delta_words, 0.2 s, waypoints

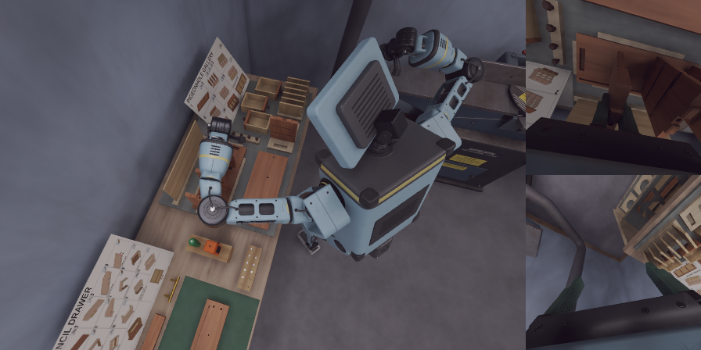R 448 868 870, -24 91 35, -84 -1 -54, 110. L -218 979 520, -20 98 7, -28 1 -96, 16. Base. Camera 1182, -3 92 38, 100 3 0

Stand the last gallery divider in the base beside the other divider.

R right 1 L left 1 down 7 near 1 tipaway 0 close 16 B500500500
